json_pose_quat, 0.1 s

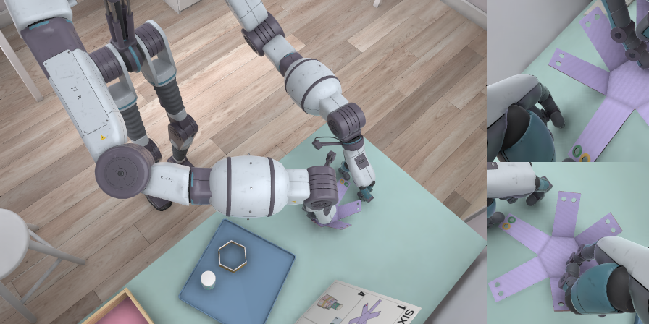R 688 69 857, -57 -2 -82, 80 24 -55, 0, tips 44 96 117, 40 136 149, 7 50 80. L 751 261 801, 9 11 -99, -98 20 -6, 29, tips 22 -24 133, 25 -92 135, 9 -54 93. Base. Camera 853 -400 1932, -31 35 -88, 68 73 6
{"right": {"position": [0.688, 0.069, 0.857], "rotation": [0.228, -0.586, -0.754, 0.190], "gripper": 0.000, "thumb": [0.044, 0.096, 0.117], "index": [0.040, 0.136, 0.149], "middle": [0.007, 0.050, 0.080]}, "left": {"position": [0.751, 0.261, 0.801], "rotation": [0.069, -0.634, 0.770, 0.017], "gripper": 0.029, "thumb": [0.022, -0.024, 0.133], "index": [0.025, -0.092, 0.135], "middle": [0.009, -0.054, 0.093]}, "base": [0.000, 0.000, 0.000]}

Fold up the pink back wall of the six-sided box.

{"right": {"position": [0.687, 0.069, 0.851], "rotation": [0.233, -0.584, -0.751, 0.200], "thumb": [0.045, 0.097, 0.117], "index": [0.042, 0.146, 0.145]}, "left": {"position": [0.751, 0.262, 0.800], "rotation": [0.069, -0.634, 0.770, 0.016], "thumb": [0.024, -0.024, 0.133]}}
